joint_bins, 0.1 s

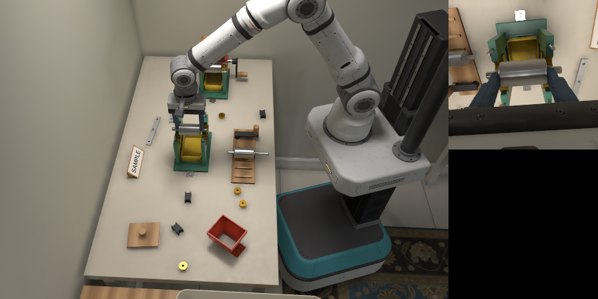R joints 10 29 100 -1 51 -80, 586 -104 161, -1 0 -100, 95 -32 -1, 68. Torso joints 482. Base. Camera 711 798 1142, -16 -61 -77, -96 26 -1

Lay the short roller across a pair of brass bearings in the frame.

128 129 128 128 127 128 134 128 128 128 128
